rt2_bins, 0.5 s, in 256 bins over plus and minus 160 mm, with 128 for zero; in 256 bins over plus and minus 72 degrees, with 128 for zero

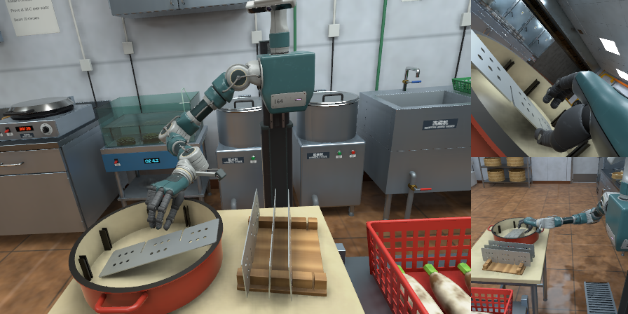R 590 -405 78, 56 -33 -76, 73 -23 64, 40, tips 15 20 125, 24 75 125, 6 75 125, -10 40 66, -22 39 59. Camera 1217 -209 495, -93 0 -37, 4 100 -8

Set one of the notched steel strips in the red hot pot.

0 132 128 123 128 128 128 150 128 128 128 128 128 128 128 128 128 128 128 128 128 128 128
